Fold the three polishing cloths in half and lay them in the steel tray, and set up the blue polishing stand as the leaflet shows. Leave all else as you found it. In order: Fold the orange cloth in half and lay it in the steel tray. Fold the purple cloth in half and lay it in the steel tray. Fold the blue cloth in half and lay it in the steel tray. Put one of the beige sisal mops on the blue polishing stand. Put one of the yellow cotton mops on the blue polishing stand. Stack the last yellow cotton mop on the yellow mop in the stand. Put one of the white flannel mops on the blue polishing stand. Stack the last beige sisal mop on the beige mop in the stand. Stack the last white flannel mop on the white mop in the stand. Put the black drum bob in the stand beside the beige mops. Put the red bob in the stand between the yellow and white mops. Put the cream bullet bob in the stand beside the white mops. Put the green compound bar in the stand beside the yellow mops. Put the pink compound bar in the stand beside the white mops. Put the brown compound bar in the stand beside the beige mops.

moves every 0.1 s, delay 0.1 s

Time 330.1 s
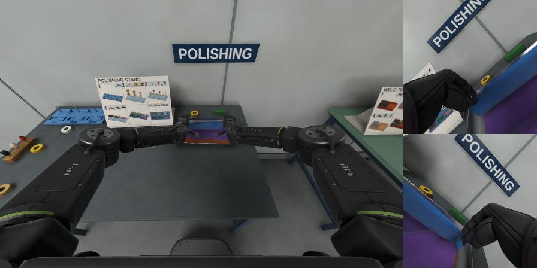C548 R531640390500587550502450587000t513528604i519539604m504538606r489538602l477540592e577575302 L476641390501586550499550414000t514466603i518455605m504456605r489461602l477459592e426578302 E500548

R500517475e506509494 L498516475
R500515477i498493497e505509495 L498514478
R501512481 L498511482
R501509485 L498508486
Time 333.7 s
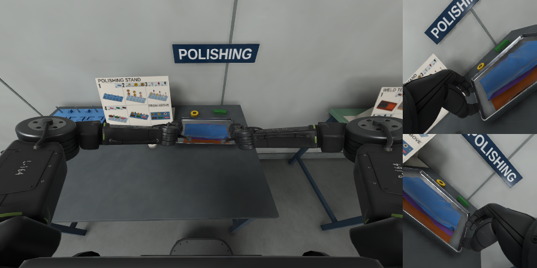C548 R535631362500597526502474597024t512520605i518558606m503558606r489558602l477560592e595561296 L469631365500596526499526404024t512479604i518442605m504442606r489442602l477440592e407564298 E500548

L499497497499500500500
hold
hold
hold
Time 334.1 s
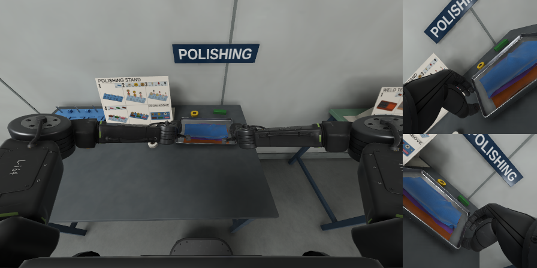C548 R535630360500597524502476597024t512520605i518558606m503558606r489558602l477560592e596560295 L468630364500597524499524403024t512479604i518442605m504442606r489442602l477440592e406562298 E500548

R500497503499500500500t500495500i500505500m500505500r500505500l500505500 L493496491499500500500t500506501i500494500m500495500r500495500l500495500
R500494506498500500500t500490500i500511500m500511500r500510500l500510500 L484493482498500500500t500511501i500489500m500489500r500490500l500489500
R500490511497500500500t500485500i500515500m500514500r501512500l500513500 L473489471496500500500t500516500i500484500m500486500r500488500l501487500
R500487513496500500500t500483500i500517500m500516500r501514501l500516498 L465487463495500500500t500517500i500483500m500484500r500486500l501487498
R500485516495500500500m500512500r500514500 L461485457494500500500m500488500r500487500l501492498e460484468
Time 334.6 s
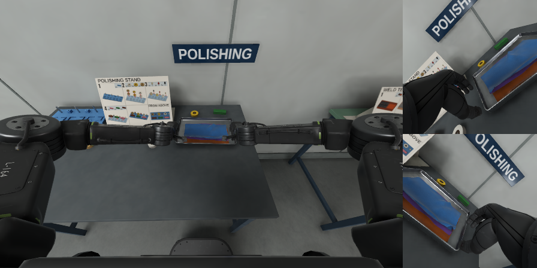C548 R536629362500598522502478598043t512512605i518568606m503567606r489567602l477569592e595558295 L464628359500597522499522403044t512489605i518432606m504432606r489433602l477430592e400561294 E500548

R500484516494500500500 L460485455493501500500
R501484517494500500500e490485507 L460485455493501501500e474489474
R501485517495500500500e489486507 L460485456493500501500e462489455
R502485517495500500500e491491505 L460484456493500500500e464491449
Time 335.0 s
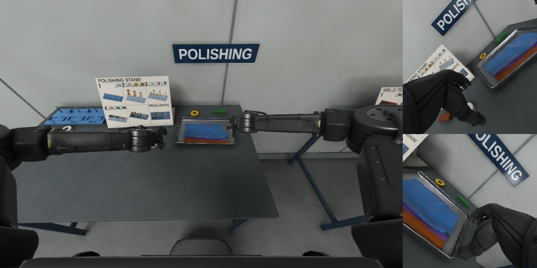C548 R536624368500599515502485599067t512500605i518579606m503579606r489580602l477580590e593554298 L451623345500599516498516401068t512501605i518420606m504421606r489420602l478422590e387556282 E500548

R501485517495500501500e490489506 L459484455493500500500e467494442
R501484516495500501500 L460484455493500500500
R501485516495500500500 L461485456493500500500
R502486515495500500500 L464486459494500500500
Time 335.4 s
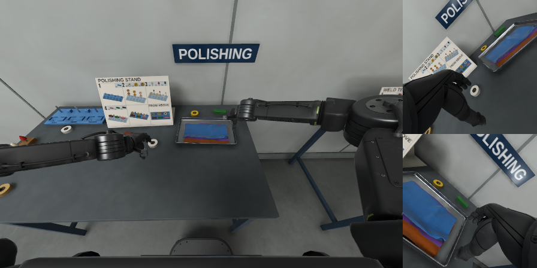C548 R536619374500600509502491600067t512499605i518579606m503579606r489580602l477580590e590550299 L437618329500600509498509400068t512501605i518420606m504420606r489420602l478422590e375553263 E500548

R502488514496500500500 L468488463495500500500
R502490511497500500500 L474490470495500501500
R501492508498500500500 L481492477
L489495486
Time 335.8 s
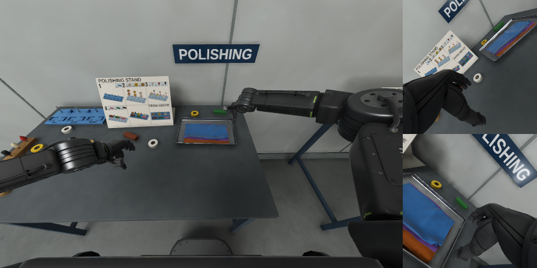C548 R537615379500600503501497600067t512499605i518579606m503579606r489580602l477580590e586548302 L425614316500600503498503400068t512501605i518420606m504420606r489420602l478422590e369556242 E500548

L495497493
R501499500 L499499498499500500500
hold
hold
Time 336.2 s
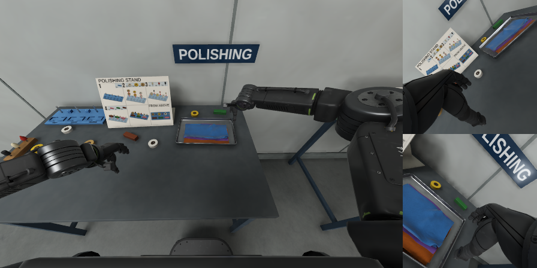C548 R537614381500600502502498600067t512499605i518579606m503579606r489580602l477580590e585548302 L422612313500600501498500400068t512501605i518420606m504420606r489420602l478422590e369557236 E500548

hold
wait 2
R502499498
hold
hold
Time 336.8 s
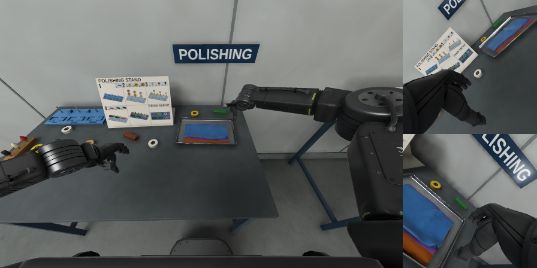C548 R537614381500600502502498600067t512499605i518579606m503579606r489580602l477580590e585548302 L422613313500600500498500400068t512501605i518420606m504420606r489420602l478422590e369557236 E500548

hold
L501499498
Lt500501500i500499500r500501500
Lt500504500i501495500m500497500r500515498l500504502
Lt501507499i502493500m501493500r501536485l502524501
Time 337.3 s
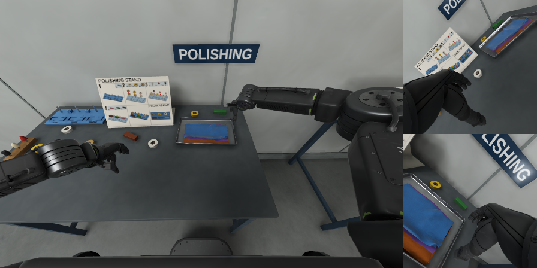C548 R537614380500600502502498600067t512499605i518579606m503579606r489580602l477580590e586548302 L422612313500600500498500400069t512502605i518419606m504420606r489421602l478422590e369557236 E500548

Lt501508499i502493499m502491500r502542465l505544484
Li501496499r502528459l505539464
Lt500503499m501496499r501511472l502520463
Ll500503477
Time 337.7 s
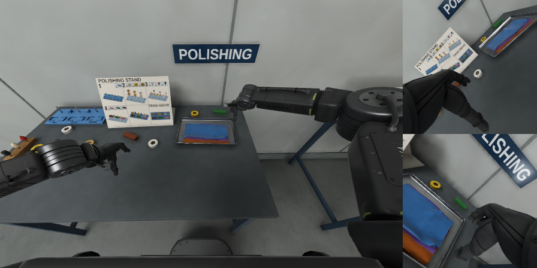C548 R537614380500600502502498600067t512499605i518579606m503579606r489580602l477580590e586548302 L422612313500600500498500400081t513510603i520412605m505411606r491465564l482468566e369557236 E500548

Lr500500497l500499493
Lr500500498l501500497
Rt500499500i500502500m500501500r500498500
Rt500496500i501505500m501504500r500485498l501494502 Lr500500498
Rt500493499i501508499m501507500r501462484l503473501 Ll500500499
